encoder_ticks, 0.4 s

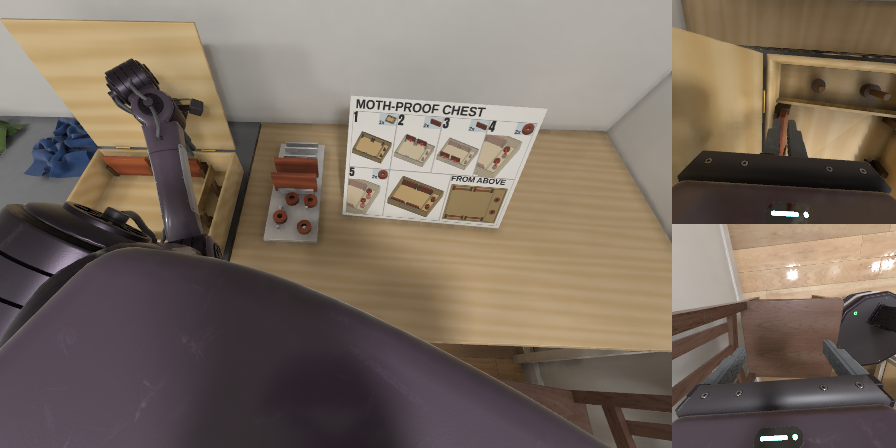R joints -3 2 91 98 18 -101 -134, 29 -609 813, 0 0 -100, -42 91 0, 110. L joints 13 19 43 92 25 -108 46, 393 602 933, 14 7 -99, -89 -42 -16, 9. Torso joints 775. Base. Head 27 61. Camera 110 30 1468, 43 22 -87, 46 -89 0
2011,2071,3080,3165,2256,902,527,110,2200,2264,2534,3097,2333,824,2574,9,775,0,0,2048,2361,2741

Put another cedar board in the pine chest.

2011,2071,3080,3164,2256,902,527,110,2163,2231,2374,3187,2373,785,2709,32,775,0,0,2048,2361,2741
